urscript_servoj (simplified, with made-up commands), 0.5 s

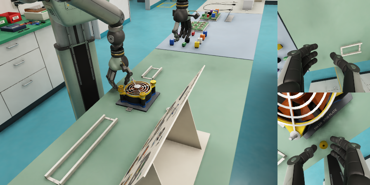R joints 98 0 -123 114 -58 -4 -58, 345 4 30, -2 -3 -100, -20 -98 4, 36, tips 0 -28 145, 23 26 147, 0 26 147, -23 26 147. L joints 130 80 -133 128 -83 4 -128, 370 395 162, -1 -2 -100, 10 -99 2, 34, tips 0 27 145, 23 -25 147, 0 -25 147, -23 -25 146. Torso joints 753. Base. Camera 1149 -475 573, -68 49 -54, 62 78 -8
right: servoj([1.7113, 0.0019, -2.1519, 1.9950, -1.0074, -0.0729, -1.0115])
right: rq_move(182)
right: set_thumb([0.000, -0.028, 0.145])
right: set_index([0.023, 0.026, 0.147])
right: set_middle([0.000, 0.026, 0.147])
right: set_ring([-0.023, 0.026, 0.147])
left: servoj([2.2680, 1.3895, -2.3193, 2.2416, -1.4435, 0.0685, -2.2287])
left: rq_move(186)
left: set_thumb([0.000, 0.027, 0.145])
left: set_index([0.023, -0.025, 0.147])
left: set_middle([0.000, -0.025, 0.147])
left: set_ring([-0.023, -0.025, 0.146])
set_torso([0.753])
set_base([0.000, 0.000, 0.0000])

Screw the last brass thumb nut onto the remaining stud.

right: servoj([1.6909, -0.0052, -2.1672, 1.9763, -0.9975, -0.0881, -1.0257])
right: rq_move(198)
right: set_thumb([0.000, -0.023, 0.145])
right: set_index([0.023, 0.020, 0.147])
right: set_middle([0.000, 0.020, 0.147])
right: set_ring([-0.023, 0.021, 0.147])
left: rq_move(187)
left: set_thumb([0.000, 0.026, 0.145])
left: set_index([0.023, -0.024, 0.146])
